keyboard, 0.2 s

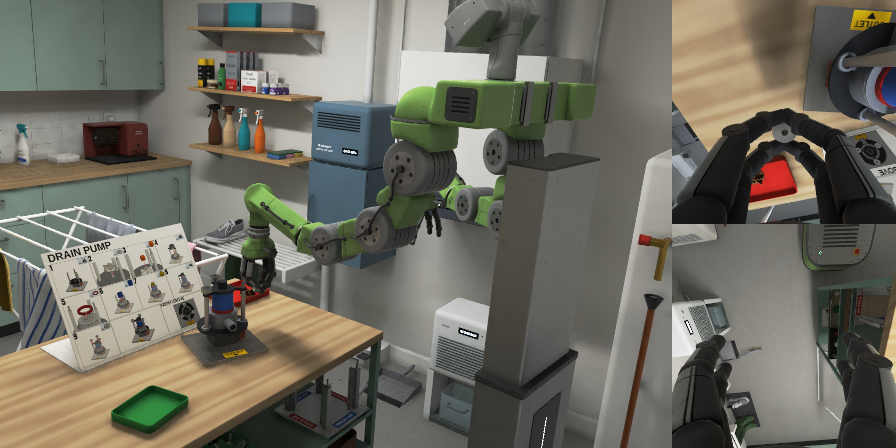R 308 549 1916, 0 100 0, -69 0 -73, 126, tips 18 -74 147, 18 74 147, -18 74 147, -18 -74 147. L -189 636 1617, 0 100 0, -83 0 -56, 0, tips 20 3 146, 18 -3 146, -18 -3 145, -18 4 146. Base. Camera 759, 1 26 96, 100 -5 0

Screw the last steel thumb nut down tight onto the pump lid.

L> a1 r26 s5 q22 thumb 0 -3 -1 index 0 3 -2 middle 0 4 -1 ring 0 -4 -2
